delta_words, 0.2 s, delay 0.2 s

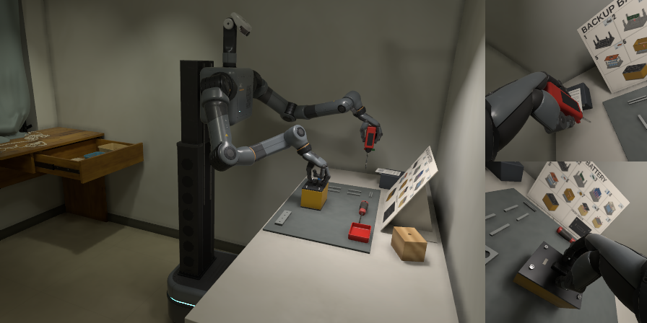R 334 498 1459, 0 100 1, 92 1 -39, 34, tips 17 21 124, 26 72 125, 6 72 125, -13 40 66. L 641 370 1734, 2 100 1, -98 2 17, 36, tips 13 -21 123, 26 -72 125, 6 -74 125, -14 -67 121. Base. Camera 613, 1 28 96, 100 -3 0

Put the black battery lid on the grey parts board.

R right 0 close 13t500507500i500494500m500493499r500500500 L up 1 close 15t505468490i498520495m500513496r500500500 B500500500
